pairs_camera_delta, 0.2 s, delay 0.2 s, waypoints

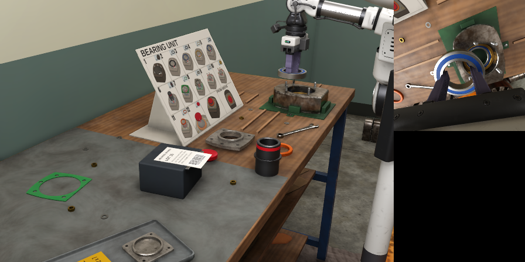R 322 -204 1476, -1 93 38, 58 -30 75, 43. Base. Camera 1360, 0 -93 -38

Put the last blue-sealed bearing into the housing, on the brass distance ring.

position x=+34 y=+6 z=+35 rotation rx=-0.3 ry=+0.1 rz=-0.4 grip=+17 | base forward=+0 left=+0 turn_left=+0.0
